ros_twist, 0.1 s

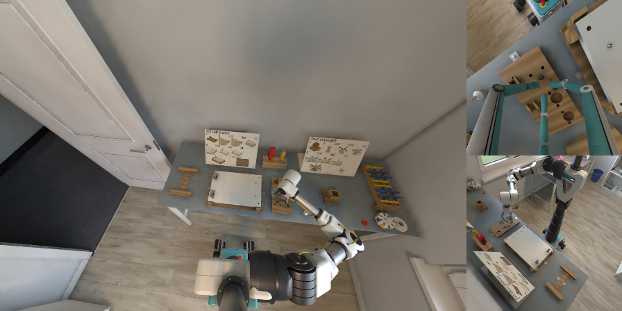R 444 -298 923, -1 0 -100, 92 40 -1, 26, tips 0 -19 199, 17 10 199, -16 10 199. Base. Camera 48 -6 1984, 57 4 -82, 6 -100 -1

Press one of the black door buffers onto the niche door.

twist: {linear: {x: 0.000, y: 0.000, z: 0.000}, angular: {x: 0.00, y: 0.00, z: 0.00}}
gripper: {position: 0.026}
thumb: {thumb_x: 0.000, thumb_y: 0.000, thumb_z: 0.000}
index: {index_x: 0.000, index_y: 0.000, index_z: 0.000}
middle: {middle_x: 0.000, middle_y: 0.000, middle_z: 0.000}
cmd_vel: {linear: {x: 0.000, y: 0.000}, angular: {z: 0.00}}
